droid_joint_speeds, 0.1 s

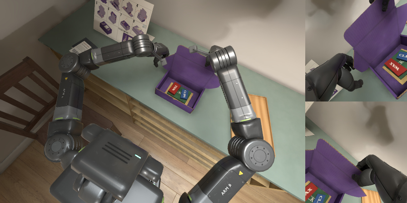R joints 116 18 -81 67 68 -74 44, 687 -58 1056, 15 2 -99, 98 13 15, 0, tips 16 41 123, 21 53 125, 3 51 125, -12 49 122, -28 49 109. L joints 105 39 -75 91 67 -76 41, 629 157 977, 8 -2 -100, -98 20 -9, 44, tips 15 -18 124, 20 -79 126, 4 -76 125, -12 -76 121, -27 -78 109. Torso joints 174. Base. Camera 158 -49 1602, 37 17 -91, 53 -85 5

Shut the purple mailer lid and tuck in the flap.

[0.01, 0.00, 0.00, 0.00, 0.00, 0.00, 0.00, 1.00, 0.000, 0.000, 0.000, 0.000, 0.000, 0.000, 0.000, 0.000, 0.000, 0.000, 0.000, 0.000, 0.000, 0.000, 0.000, -0.04, -0.06, -0.09, 0.46, -0.47, 0.12, 0.56, 0.56, 0.000, 0.000, 0.000, 0.006, 0.014, -0.008, 0.000, 0.000, 0.000, 0.000, 0.000, 0.000, 0.000, 0.000, 0.000, -0.002, 0.000, 0.000, 0.00]
